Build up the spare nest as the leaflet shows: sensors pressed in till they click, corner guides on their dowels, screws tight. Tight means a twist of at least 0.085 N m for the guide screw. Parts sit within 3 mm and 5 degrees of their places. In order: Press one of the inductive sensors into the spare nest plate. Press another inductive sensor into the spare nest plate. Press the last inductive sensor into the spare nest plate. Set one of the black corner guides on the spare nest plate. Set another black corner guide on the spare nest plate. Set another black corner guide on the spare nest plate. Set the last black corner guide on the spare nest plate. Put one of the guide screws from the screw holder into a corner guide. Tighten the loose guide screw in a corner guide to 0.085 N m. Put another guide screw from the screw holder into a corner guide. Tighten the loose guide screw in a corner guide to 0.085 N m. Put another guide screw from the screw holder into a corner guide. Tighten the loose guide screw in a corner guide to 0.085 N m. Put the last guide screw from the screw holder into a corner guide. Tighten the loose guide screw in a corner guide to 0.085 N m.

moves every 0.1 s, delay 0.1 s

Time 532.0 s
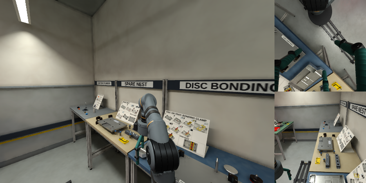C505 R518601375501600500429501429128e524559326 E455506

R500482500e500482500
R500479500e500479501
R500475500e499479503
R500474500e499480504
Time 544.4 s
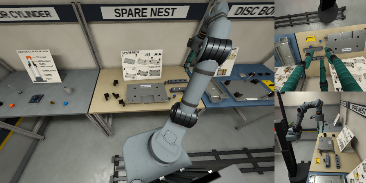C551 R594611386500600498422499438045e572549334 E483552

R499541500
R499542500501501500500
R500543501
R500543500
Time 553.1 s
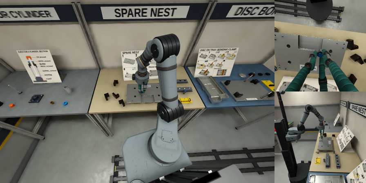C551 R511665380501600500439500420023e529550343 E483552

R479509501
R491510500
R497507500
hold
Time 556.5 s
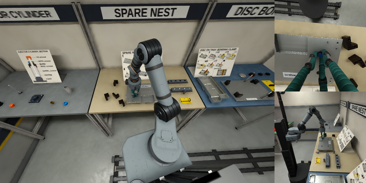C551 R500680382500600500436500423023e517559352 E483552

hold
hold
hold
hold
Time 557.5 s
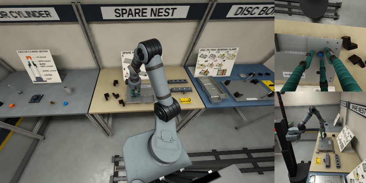C551 R500679382500600500437500422047e517558351 E483552

R508478498
R521486497500503500500
R534495495500505500500
R547499493499506500500
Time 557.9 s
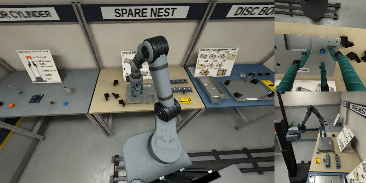C551 R502671382500600501436501423070e523553346 E483552

R557500492499507500500
R562500491500508500500
R562500491500508500500
R562500491500508499500
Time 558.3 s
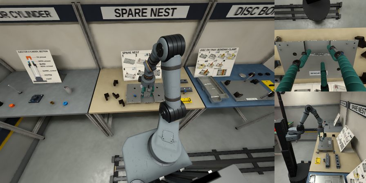C551 R524671378500600501429500430070e538550343 E483552

R562500490500509499500
R563500490499509500500
R562501491499508500500
R561506491500508499500
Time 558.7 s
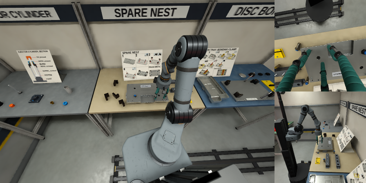C551 R555671373499600501419500441070e556549339 E483552

R557512492500507499500
R547520494500506499500
R535525495500505499500
R520522497
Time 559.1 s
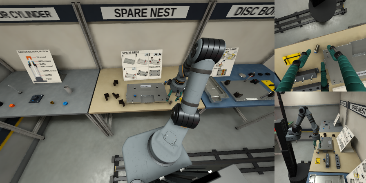C551 R579676370499600500414499450070e571552340 E483552

R509514499
R502506500
R500502500500501499500
hold
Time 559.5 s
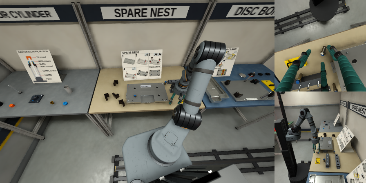C551 R585682369499600500412499452070e577556343 E483552

hold
hold
R500502500
R500505499500499500500
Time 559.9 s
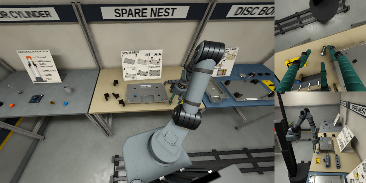C551 R585683369500600500412500452070e576556344 E483552

R500509498
R500513497500499499500
R500515498
R500515499
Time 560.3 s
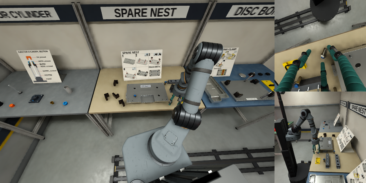C551 R585687368501600500413500451070e577559346 E483552

R500511500
R500506500
R500503500
hold
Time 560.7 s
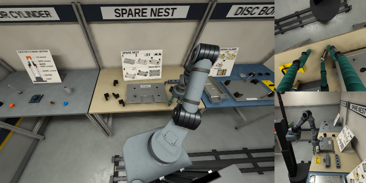C551 R585692368501600500413501451070e578562350 E483552

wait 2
R500501500
R500503500
R500504500
hold
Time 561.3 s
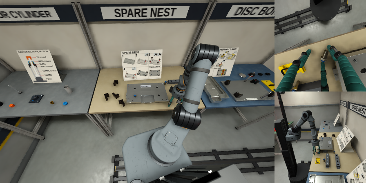C551 R585692368501600500413501451070e578563351 E483552

hold
hold
R500500500500500500460
R500500500500500500460
R500500500500500500460
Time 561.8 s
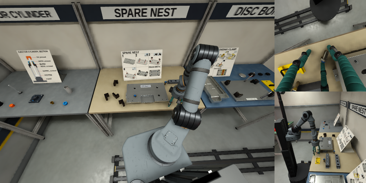C551 R585693368501600500413501451068e578563351 E483552

R500500500500500500460
R500500500500500500460
R500500500500500500490
R500500500500500500490
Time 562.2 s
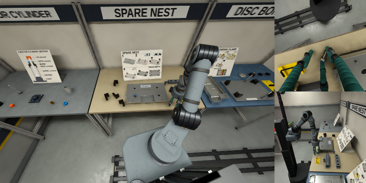C551 R585693368501600500413501451054e578563351 E483552

R500500500500500500490
R500500500500500500490
R500500500500500500490
R500500500500500500490
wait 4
R500493500
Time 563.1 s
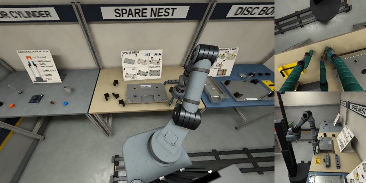C551 R585693368501600500413501451052e578563351 E483552

R500484500
R499471500
R498461500
R494460503
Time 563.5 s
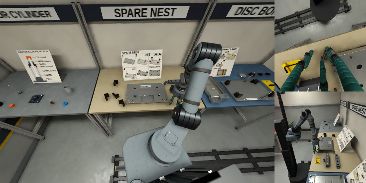C551 R585688368501600500413501451052e577558346 E483552

R488466507500501501500
R477479514500502501500
R466491520499503500500
R456498526499505500500
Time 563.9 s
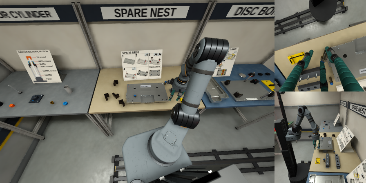C551 R581672370500600501412501452052e570550337 E483552

R449500531500505500500
R446500531501505500500
R447500530501505501500
R453500527501505501500
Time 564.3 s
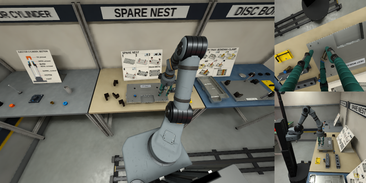C551 R561671382501600500409501458052e556552346 E483552

R461501523500504501500
R473507516
R484513510501501501500
R493514505
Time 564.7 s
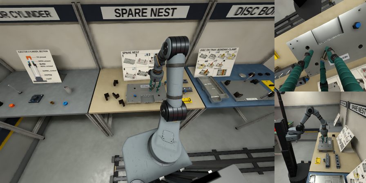C551 R542672393501600500406500465052e544556353 E483552

R499511501
R500506499
hold
hold
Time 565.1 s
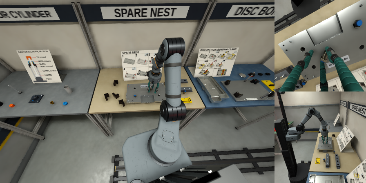C551 R539677394500600500406500465052e543558357 E483552

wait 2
R501501501
R501503501
R501505501
R501506501
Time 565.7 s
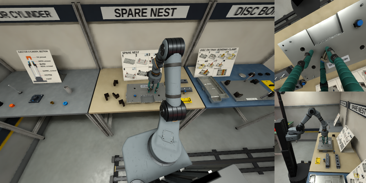C551 R540678395500600500406500465052e543559357 E483552

R501506501
R501505501
R501503501
R500500500
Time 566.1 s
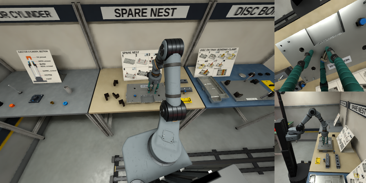C551 R540680395500600500406500465052e543560359 E483552

hold
hold
hold
hold
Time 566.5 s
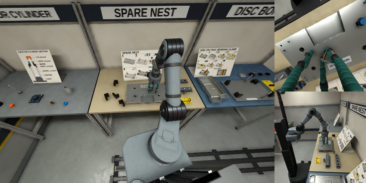C551 R540680395500600500406500465052e543560358 E483552

hold
R500500500500501500518
hold
hold
hold
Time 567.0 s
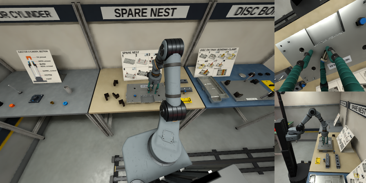C551 R540680395500600500406500466059e543560358 E483552

hold
hold
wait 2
R500493500500500499470
R500484500500499499500
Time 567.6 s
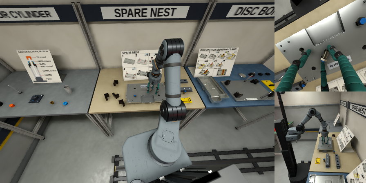C551 R540680395500600500406500466071e543560358 E483552

R499474500500498500500
R499468500500495500500
R499473501499487499500
R499484502498477499500
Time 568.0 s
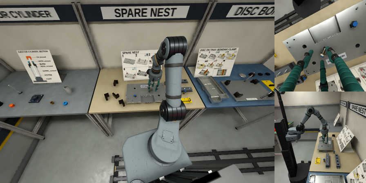C551 R540671395501600501407501464054e543555352 E483552

R498493504498466498500
R499499505499457497500
R499500504500451497500
R498500504500449497500
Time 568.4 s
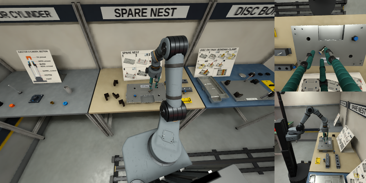C551 R539665396503600500429502429041e542554351 E483552

R498500505501450496500
R498501506501454497500
R498503504501462498500
R499506503501471498500
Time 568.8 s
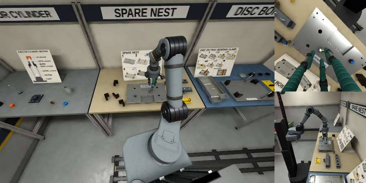C551 R539665398507600504497504400041e542555350 E483552

R500509502501483499500
R500510501501493500500
R500507500
R499502500500500500500
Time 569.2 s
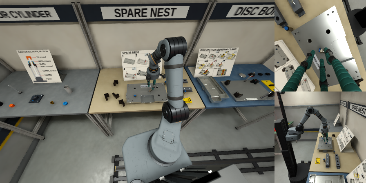C551 R538669400507599508534505406041e542556351 E483552

hold
hold
hold
R500502500
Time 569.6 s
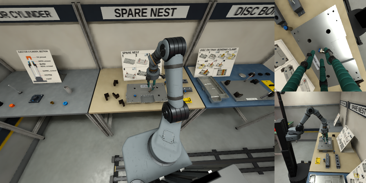C551 R538669400507599508534505406041e542556352 E483552

R500505500500499500500
R499510499500498500500
R498514499500498500500
R499515499
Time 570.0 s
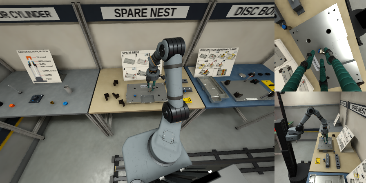C551 R538673399507599508536505407041e541557353 E483552

R500514500
R500511500
R500507500
R500503500
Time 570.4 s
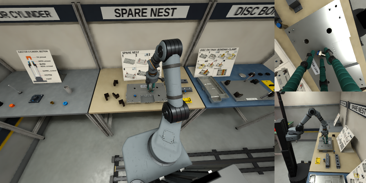C551 R537678399507599508537505407041e540560356 E483552

hold
hold
R500501500
R500504500
R500504500
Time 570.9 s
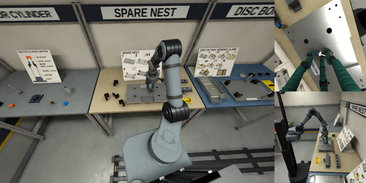C551 R537679399507599508537505407041e540560356 E483552

hold
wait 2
R499500500500500500460
hold
R500500500
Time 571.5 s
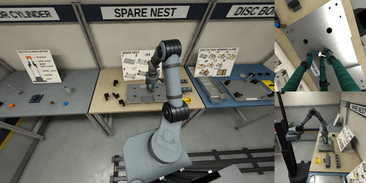C551 R537680399507599508536505407039e540561357 E483552

hold
hold
hold
hold
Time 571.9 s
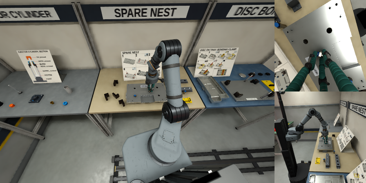C551 R537680399507599508536505407023e540561357 E483552

hold
hold
hold
R500493500
R500486500
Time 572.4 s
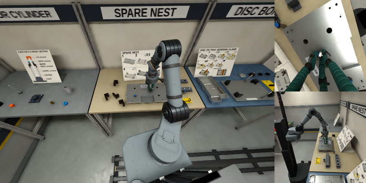C551 R537679399507599508536505407023e540561357 E483552

R501479498502500499500
R503477496504500497500
R506483494508501493500
R508492491511501489500
